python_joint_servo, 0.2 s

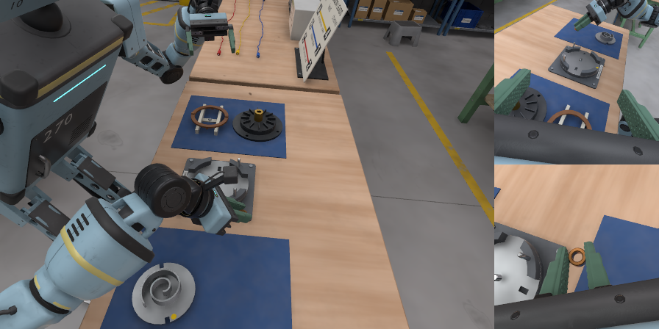R joints 89 41 -55 114 -123 66 19, 580 -104 89, 52 49 -69, 69 -73 0, 20. L joints 33 44 46 132 -63 92 -26, 355 327 232, 43 -83 -36, -90 -44 -4, 110. Torso joints 342. Camera 666 -481 606, -16 70 -70, 96 27 6
right.servo_j([1.546, 0.717, -0.966, 1.987, -2.153, 1.145, 0.338])
right.gripper.move(0.020)
left.servo_j([0.577, 0.765, 0.808, 2.309, -1.106, 1.612, -0.449])
left.gripper.move(0.110)
torso.move(0.342)

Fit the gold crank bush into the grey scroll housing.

right.servo_j([1.535, 0.658, -0.995, 2.080, -2.230, 1.204, 0.434])
right.gripper.move(0.000)
